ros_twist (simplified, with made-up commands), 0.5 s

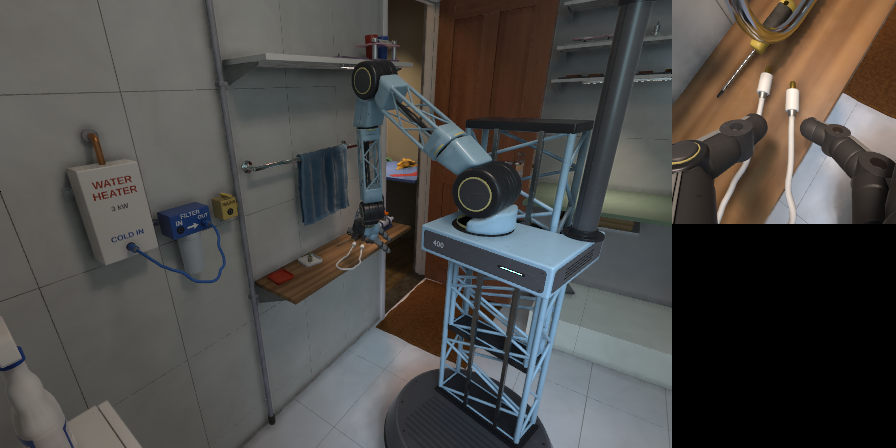R -25 -613 838, -34 -60 -72, -68 69 -26, 30, tips 0 -28 176, 30 119 162, 0 26 178, -30 125 157. Base. Camera 914 478 1467, -55 -75 -36, -80 60 -4

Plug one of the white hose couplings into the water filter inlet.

twist: {linear: {x: -0.054, y: -0.053, z: -0.062}, angular: {x: 0.00, y: 0.00, z: 0.00}}
gripper: {position: 0.007}
thumb: {thumb_x: 0.000, thumb_y: 0.011, thumb_z: 0.000}
index: {index_x: 0.000, index_y: 0.001, index_z: 0.001}
middle: {middle_x: 0.000, middle_y: -0.013, middle_z: 0.000}
ring: {ring_x: 0.000, ring_y: 0.002, ring_z: 0.000}
cmd_vel: {linear: {x: 0.000, y: 0.000}, angular: {z: 0.000}}
